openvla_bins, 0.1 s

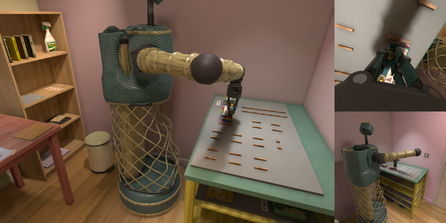R 392 -14 1256, 0 90 43, -95 -13 28, 16. Base. Camera 632, 0 -90 -43

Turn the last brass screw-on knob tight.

128 128 128 128 120 124 16 128 128 128
